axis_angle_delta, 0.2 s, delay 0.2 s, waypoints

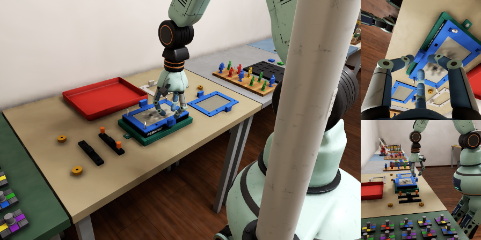R 356 3 90, 0 0 -100, 100 0 0, 34, tips 0 -25 147, 22 12 147, -22 13 147. Base. Camera -133 478 509, 57 -61 -55, -69 -72 8

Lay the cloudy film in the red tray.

position: 0.0 0.0 -0.4; gripper: 3.5; thumb: 0.0 0.0 0.0; index: 0.0 0.0 0.0; middle: 0.0 0.0 0.0
base: -0.1 0.0 0.0
